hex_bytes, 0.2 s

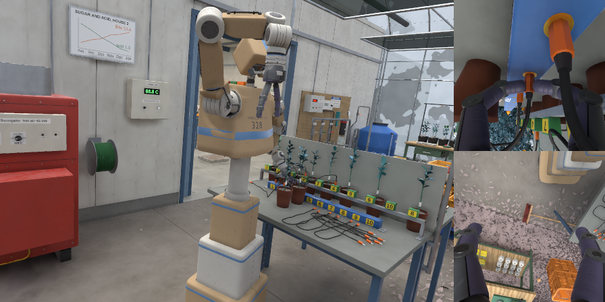R 139 44 954, 0 100 0, 52 0 86, 126, tips 0 -74 146, 0 74 147. L 501 566 1901, 49 79 -37, 54 6 84, 7, tips 0 12 128, 0 -12 130. Base. Camera 625, 2 18 98, 100 -9 0

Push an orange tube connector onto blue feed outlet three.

7F681E7FB8008008000008008008008008008007AE81677E800800800FFF8008BF89F8006EF922800800800
